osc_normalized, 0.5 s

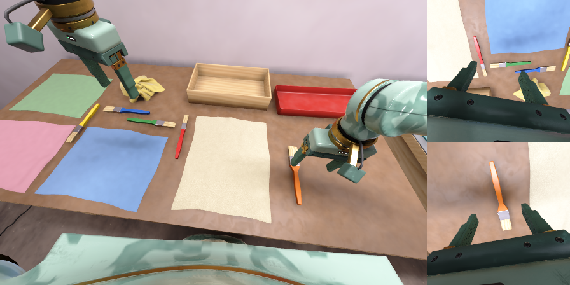R 359 -250 101, 0 -1 -100, 11 99 -1, 82. L 450 238 255, 0 0 -100, 40 92 0, 79. Base. Camera 169 4 479, 54 3 -84, 6 -100 0

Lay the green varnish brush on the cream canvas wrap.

[0.000, 0.000, -0.080, 0.000, 0.004, 0.001, -0.27, 0.171, 0.095, -0.262, 0.010, 0.000, -0.526, -0.24, 0.000, 0.000, 0.000]
